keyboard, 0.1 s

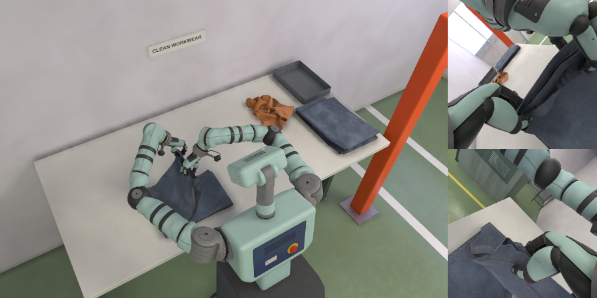R -105 1352 1049, 0 100 0, -89 1 -45, 5, tips 13 33 103, 18 50 105, 4 51 105. L -163 1354 1160, 0 100 0, -89 0 -45, 5, tips 15 -35 103, 18 -52 105, 3 -53 104. Base. Camera 1554, 2 75 66, 100 -3 0

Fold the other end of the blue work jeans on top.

R> d2 f2 w1 x5 L> d2 f2 w1 x5
